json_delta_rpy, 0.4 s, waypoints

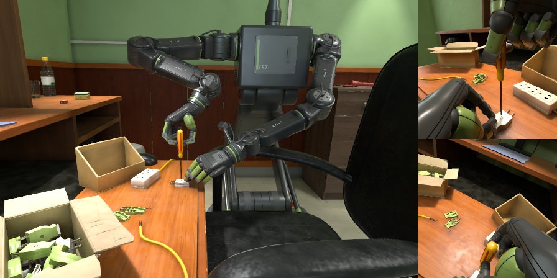R 401 -360 130, 34 2 -94, 15 -99 3, 7, tips 17 28 107, 19 55 108, 7 45 64, -10 43 57, -22 41 52. L 404 -330 27, -14 -67 -73, -80 51 -31, 0, tips 18 -38 120, 19 -49 124, 6 -45 63, -10 -43 56, -22 -42 51. Camera 1155 -299 342, -97 4 -24, 4 100 1

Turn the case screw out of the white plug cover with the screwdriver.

{"right": {"position": {"x": -0.3, "y": 0.2, "z": -5.6}, "rotation": {"roll": 0.0, "pitch": 0.1, "yaw": 0.0}, "grip": 0.00, "thumb": {"thumb_x": 0.0, "thumb_y": 2.5, "thumb_z": -1.2}, "index": {"index_x": 0.8, "index_y": -6.6, "index_z": -3.5}, "middle": {"middle_x": 0.0, "middle_y": 0.0, "middle_z": 0.2}, "ring": {"ring_x": -0.1, "ring_y": 0.1, "ring_z": 0.0}, "little": {"little_x": 0.3, "little_y": 0.0, "little_z": 0.1}}, "left": {"position": {"x": 0.2, "y": 0.7, "z": -1.8}, "rotation": {"roll": 0.1, "pitch": 0.0, "yaw": 0.1}, "thumb": {"thumb_x": -2.4, "thumb_y": 1.4, "thumb_z": 0.3}, "index": {"index_x": 0.1, "index_y": 3.1, "index_z": -1.2}, "middle": {"middle_x": 0.0, "middle_y": 0.5, "middle_z": 0.8}, "ring": {"ring_x": -0.5, "ring_y": 0.3, "ring_z": 0.2}, "little": {"little_x": 0.5, "little_y": 0.1, "little_z": 0.0}}}
